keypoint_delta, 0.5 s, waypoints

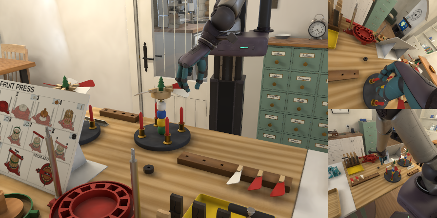R 85 299 967, -1 100 7, -92 2 -39, 23, tips 15 28 125, 24 66 126, 6 66 125, -10 40 66, -22 39 60. Base. Camera 537, -1 36 93, 100 3 0

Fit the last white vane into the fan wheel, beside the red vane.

R544542443477499520516501468t500500499i500500500m500501500r500500499l500500500 B500500500
